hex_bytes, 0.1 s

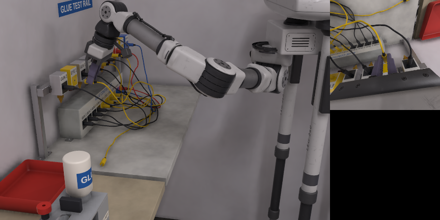R -234 351 1194, -37 93 7, -20 0 -98, 13. Base. Camera 573, 0 36 93, 100 1 0

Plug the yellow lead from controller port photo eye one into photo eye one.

7C17F781A800800800FFF800800800
